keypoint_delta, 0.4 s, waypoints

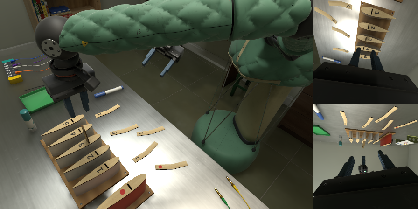R 18 440 649, -54 46 -71, 84 22 -50, 70. L -187 425 407, 0 100 0, -76 0 -65, 30. Camera 634, 5 69 72, 100 -7 0

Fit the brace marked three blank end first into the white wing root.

done
